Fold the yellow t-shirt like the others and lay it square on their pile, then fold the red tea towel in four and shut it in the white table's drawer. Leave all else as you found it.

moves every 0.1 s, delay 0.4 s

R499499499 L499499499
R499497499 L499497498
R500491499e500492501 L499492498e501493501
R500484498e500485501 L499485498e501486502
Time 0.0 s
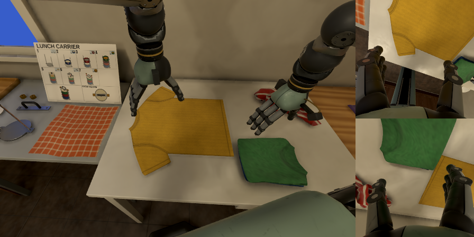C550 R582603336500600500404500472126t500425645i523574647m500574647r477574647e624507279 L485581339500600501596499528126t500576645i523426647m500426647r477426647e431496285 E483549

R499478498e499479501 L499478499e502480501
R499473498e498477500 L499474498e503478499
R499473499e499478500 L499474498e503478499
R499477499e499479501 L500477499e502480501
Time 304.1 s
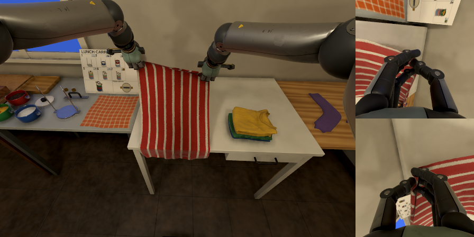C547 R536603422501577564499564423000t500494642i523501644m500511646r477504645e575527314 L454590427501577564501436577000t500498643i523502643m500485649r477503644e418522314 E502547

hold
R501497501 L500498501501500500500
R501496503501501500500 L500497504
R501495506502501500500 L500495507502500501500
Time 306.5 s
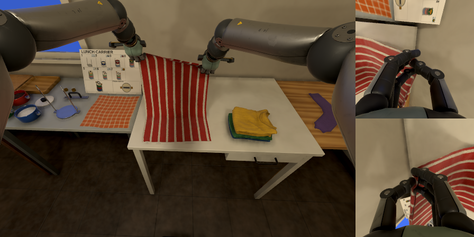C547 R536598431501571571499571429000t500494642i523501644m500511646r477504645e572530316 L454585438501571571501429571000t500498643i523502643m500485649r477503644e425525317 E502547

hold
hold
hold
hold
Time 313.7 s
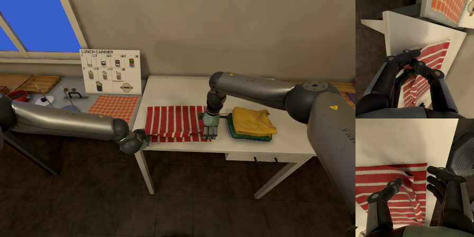C547 R539659377500600503503503400052t500464645i523534646m500534647r477534647e578559317 L457661370497574567498433574000t500498643i523502643m500485649r477504644e396560310 E502547

R501496497
hold
hold
hold
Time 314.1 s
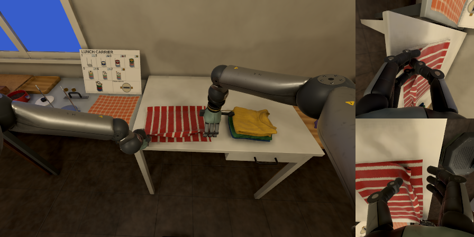C547 R539651375500600504503504400052t500464645i523534646m500534647r477534647e582554317 L457661370497574567498433574000t500498643i523502643m500485649r477504644e395560310 E502547

R500498496501500500500t500501500i500499500m500499500r500499500 L500501499
R501496492502500500500t500504500i500496500m500495500r500495500 L500502498t500498497i500495501m500512495r500496500
R503494487504501500500t500505500i500495500 L501502498t500512501i500484503m500502497r500484503
R504493481505501500500t500502500i500499500m500499500r500499500 L501502498t500524502i500483502m500493497r500481502
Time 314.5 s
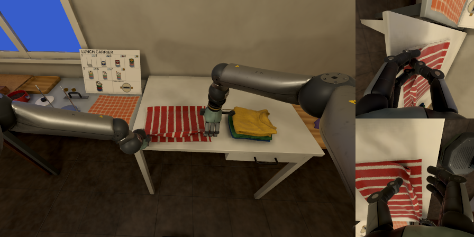C547 R539650374500600503503503400052t500464645i523534646m500534647r477534647e582554317 L457661370497574567498433574000t500498643i523502643m500485649r477504644e396560310 E502547

R507492476507501500500t500507499i500497499m500497499r500497499e529494489 Lt500526503i500479502m500490498r500478502
R509492472508501500500t500501500i500499500m500499500r500499500e533494487 L500500497r500484501
R511494471508502501500t500506499i500497500m500497500r500496500e532496484 L500499497t500510501m500495500
R513495472508502501500t500499500i500499500m500500501r500499500e531500483 L500499497t500504500
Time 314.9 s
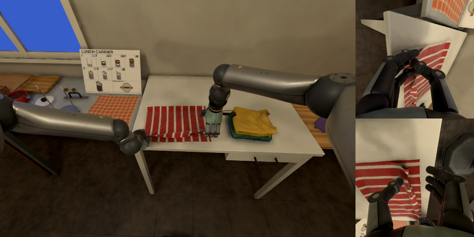C547 R539649372500600506503506400047t500467645i523532647m500531647r477531647e587553315 L457662369498574567498433574000t500501642i523497644m500486649r477499644e396561310 E502547

R516497474508502500500e528502483 L500499497t500501500
R517498475509502500500r500501500e527500482 L500498498
R517499476509501500500e526502481 L500498497
R520501476510501500500m500500499 L500498496
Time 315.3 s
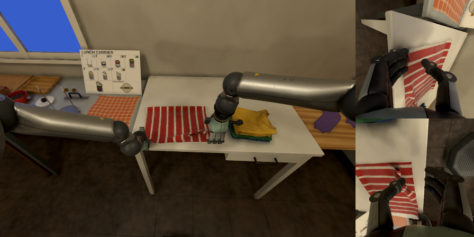C547 R543647361500598518501518402041t500470645i523530646m500529646r477529647e601551309 L457663369498574567498433574031t500525645i523477646m500476647r477478647e396561310 E502547

R525505477511500500500 L500497495
R529508477512500499500 L500496494
R533510477513500499500 L500495493
R536513477513500500500 L500495493
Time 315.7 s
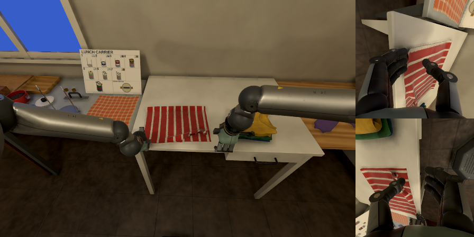C547 R550646351500595531498531405042t500470645i523529646m500530647r477528647e614551301 L457662368497574567498433574032t500526645i523476646m500476647r477476647e395561310 E502547

R538515479512500500500 L500495492
R538515481512500500500 L500494492
R536514485512500500500e524515432 L499494493
R535514487512500499500e515513442 L499494494
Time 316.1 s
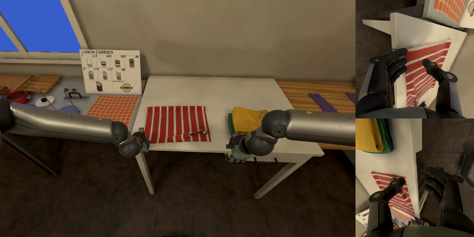C547 R562649342501588548499548412042t500469645i523529646m500529646r477529647e628556286 L457661366497574567498433574032t500526645i523476646m500476646r477476647e394561309 E502547

R535515489512500499500e509507456 L499494494
R535515492514500499500 L499493495
R534516494514500499500 L499493496498500499500
R531516496512500499500 L500492496496500499500
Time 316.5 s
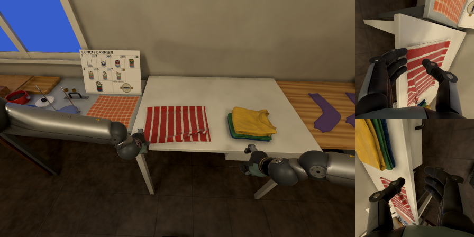C547 R577656334500579561498561421042t500469645i523529646m500529646r477529647e642563258 L457659363497574567498433574032t500526645i523476646m500476646r477476647e393560309 E502547

R526516498511499499500 L500491496495500500500
R523516499510499500500 L499491496495500500500
R523517499509500500500 L499490497495500500500
R522517500508500500500 L498489497494499500500
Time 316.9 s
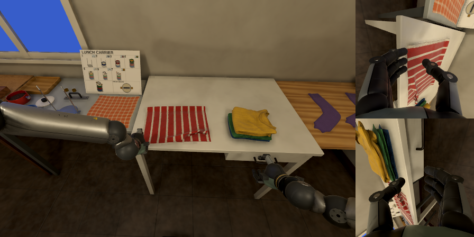C547 R592664330502568574498574432042t500469645i523529646m500529646r477529647e644565244 L457656362498575566498434575032t500526645i523476646m500476646r477476647e392559308 E502547

R520517501508500499500 L499489497494499500500
R519517502508500499500 L499489497495500500500
R518517504507500500500 L499489497495500500500
R518518505507501500500e490522515 L499488497495500499500
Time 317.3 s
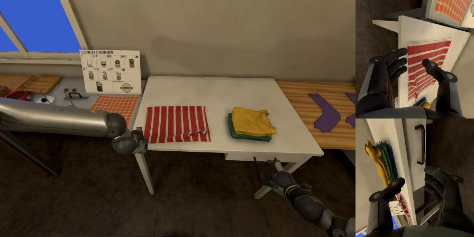C547 R604671330501556583499583444042t500469645i523529646m500529646r477529647e643570245 L457652360498580560498440580032t500526645i523476646m500476646r477476647e391556308 E502547

R515516506507501500500 L499487498494500499500
R511513506506500499500 L499487498494500500500
R508510505504500499500 L500487498495500500500
R504507504503500500500 L499486499495500500500
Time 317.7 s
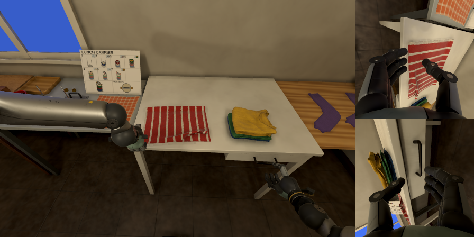C547 R612679331501547588499588453042t500469645i523529646m500529646r477529647e641578249 L456648359498585553497447585032t500526645i523476646m500476646r477476647e391552309 E502547

R502504502 L499488499495500500500
L499493499
hold
hold
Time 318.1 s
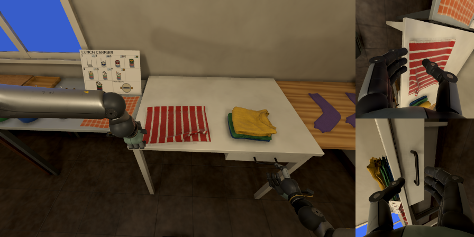C547 R618685334501539592499592461042t500469645i523529646m500529646r477529647e636587253 L457643358499589546497454589032t500526645i523476646m500476646r477476647e391548308 E502547

hold
hold
hold
R499498500 L498500500
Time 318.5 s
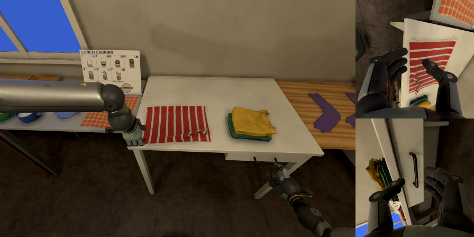C547 R619686335501538593499593462042t500469645i523529646m500529646r477529647e635588254 L456639358499591542497458591032t500526645i523476646m500476646r477476647e391546308 E502547

hold
L498500499
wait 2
R499501503t500501500m500499500r500499500
R499504508t500504500i500496500m500496500r500495500
R499506513
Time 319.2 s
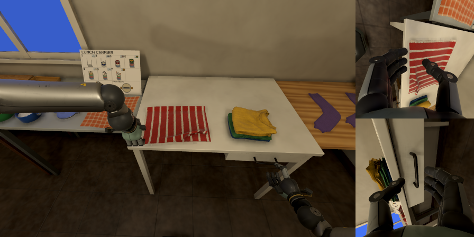C547 R619686335501538593499593462042t500469645i523529646m500529646r477529647e636588254 L456640358499591542497458591032t500526645i523476646m500476646r477476647e391546308 E502547

R498507515t500504500i500496500m500496500
R499507517501501500500t500502500i500500501m500499500r500499500
R499508516t500506499i500498500m500497500r500497499
R499506513t500499500i500501500m500501500r500499500
R499504509t500504499i500497499m500498500r500497499
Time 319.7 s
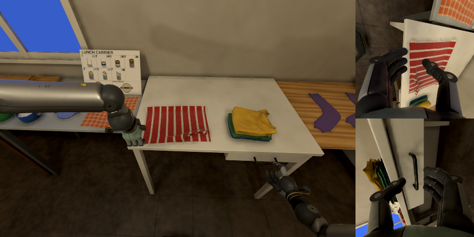C547 R619688339501538593499593462037t500472645i523526646m500527646r477525647e634590256 L456640358499591542497458591032t500526645i523476646m500476646r477476647e391546308 E502547

R499502505t500499500i500499500m500499500r500501500
Rt500499501
Rt500499501
hold
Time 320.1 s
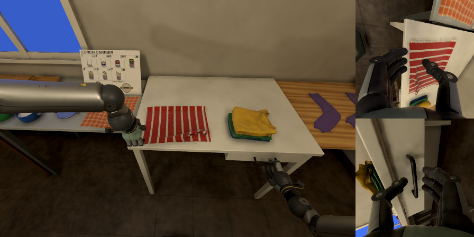C547 R618692346502537593499593463031t500475644i523525646m500524646r477523646e631594259 L456640358499591542497458591032t500526645i523476646m500476646r477476647e391546308 E502547

R499498499t500501500i500499500r500499500
R499498499499500499500t500504500i500496500m500496500r500496500
R499498499t500505500i500496500
R499498499i500496500m500496500r500496500
Rt500505500i500496500m500496500r500496500
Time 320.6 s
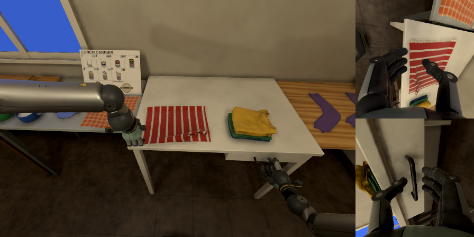C547 R618692348502537593499593463031t500475645i523524646m500524646r477523646e630595260 L456640358499591542497458591032t500526645i523476646m500476646r477476647e391546308 E502547

Rt500505500i500496500m500496500
Rt500505500i500496500m500496500r500496500
Rt500505500i500496500m500496500r500496500
Rt500505500i500496500m500496500
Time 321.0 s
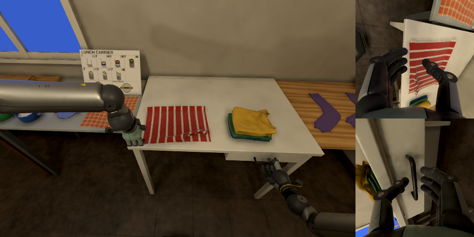C547 R618692347502538593500593462024t500479645i523520646m500520646r477520646e631594259 L456640358499591542497458591032t500526645i523476646m500476646r477476647e391546308 E502547

Rt500505500i500496500m500496500r500496500
Rt500505500i500496500m500496500r500496500
Rt500499500i500496500m500496500r500496500
Rt500499500i500495500m500496500r500496500
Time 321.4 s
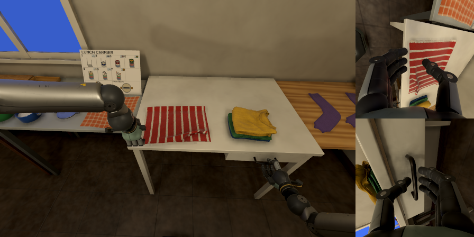C547 R618692347502538593500593462014t500484645i523516646m500515646r477515646e631594259 L456640358499591542497458591032t500526645i523476646m500476646r477476647e391546308 E502547

Ri500495500m500501500r500501500
Rt500501500i500499500m500501500r500501500
Rt500511496i500496498m500495498r500495498
Rt500519490i500491495m500490496r500490496
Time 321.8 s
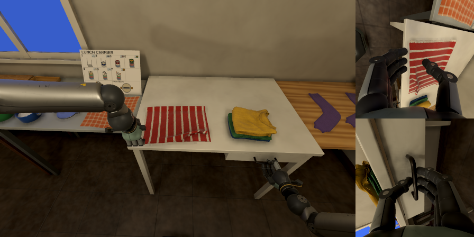C547 R618692347502538593500593462006t500486645i523510647m500511647r477511646e631594259 L456640358499591542497458591032t500526645i523476646m500476646r477476647e391546308 E502547

Rt500524487i500487494m500487495r500487495
hold
Rt500517491i500489495m500489495r500489495
Rt500513492i500495498r500494498
Rt500513493i500496499m500487495
R499498496i500495498r500495498
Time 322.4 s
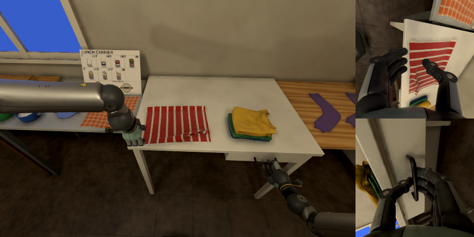C547 R618692348502537593500593463000t500493642i523507645m500507645r477508645e630594259 L456640358499591542497458591032t500526645i523476646m500476646r477476647e391546308 E502547

R499498494r500494498
R500498491t500514492
R499498487i500494497m500484493r500494497
R499498483r500494497
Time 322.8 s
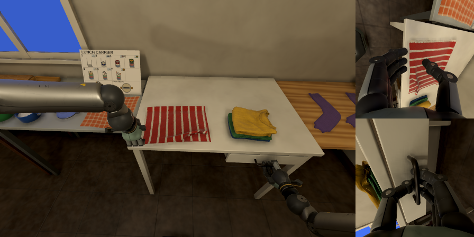C547 R618692348502537593500593463000t500499640i523500643m500510647r477502644e630594259 L456640358499591542497458591032t500526645i523476646m500476646r477476647e391546308 E502547

R499498479
R500498477i500495498
R500498475
R500498474
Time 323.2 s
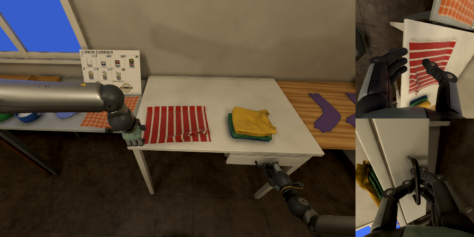C547 R618692344502538593500593462000t500500640i523500643m500510647r477501644e631594258 L456640358499591542497458591032t500526645i523476646m500476646r477476647e391546308 E502547

R500498475
R500498474
R500497474
R500497474i500495498
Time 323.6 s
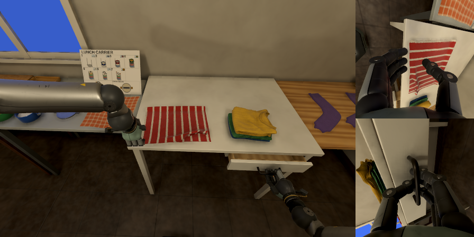C547 R618692336502538593499593462000t500500640i523499643m500510647r477500643e632594255 L456640358499591542497458591032t500526645i523476646m500476646r477476647e391546308 E502547

R500497475
R500497475
R500497475
R501497474500500499500m500483493
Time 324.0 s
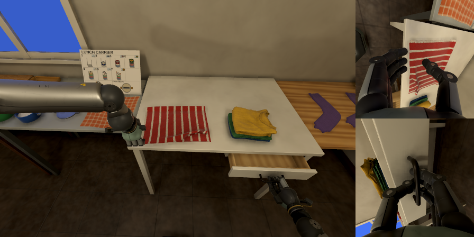C547 R617692326502538593499593462000t500500640i523499643m500510647r477500643e633594251 L456640358499591542497458591032t500526645i523476646m500476646r477476647e391546308 E502547

R501497475t500513492
R501497475
R501497476t500513492
R501497479
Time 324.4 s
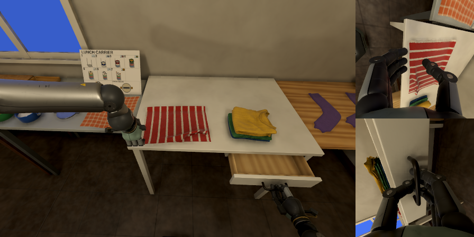C547 R617692316502538593499593462000t500500640i523499643m500510647r477500643e634594247 L456640358499591542497458591032t500526645i523476646m500476646r477476647e391546308 E502547

R501497482r500494497
R501498486
R501498490
R501497493r500495498
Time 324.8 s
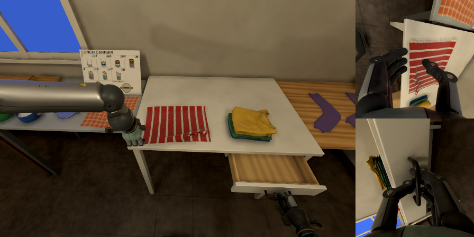C547 R617692307502538592500593462000t500501640i523499643m500511647r477500643e634595244 L456640358499591542497458591032t500526645i523476646m500476646r477476647e391546308 E502547

Rt500513492m500482493
hold
hold
Ri500495497r500494497
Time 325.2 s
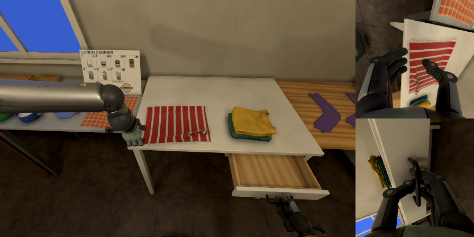C547 R617692303502538593499593462000t500501640i523498643m500511647r477499643e634595242 L456640358499591542497458591032t500526645i523476646m500476646r477476647e391546308 E502547

R501497495t500513492
R501497492
R501497491i500495498
R501497491
R501497491m500481492
R501497491e502498493
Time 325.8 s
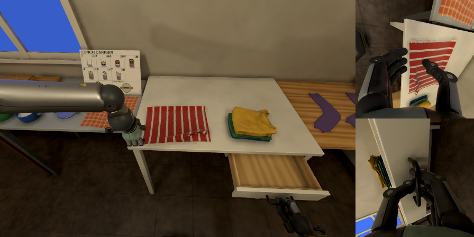C547 R617692302502538593499593462000t500501640i523498643m500511648r477499643e634595242 L456640358499591542497458591032t500526645i523476646m500476646r477476647e391546308 E502547

R501497491e502498492
R501497491e502498495
R500497492e502498496
R500497492
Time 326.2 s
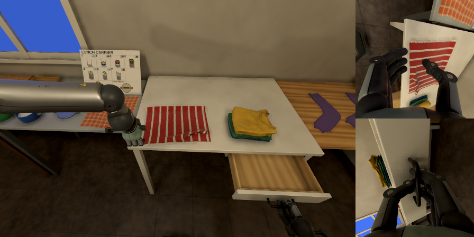C547 R617692300502538593499593462000t500501640i523498643m500511648r477499643e634596241 L456640358499591542497458591032t500526645i523476646m500476646r477476647e391546308 E502547

R501497491
R501497491
R501497491
R500497492
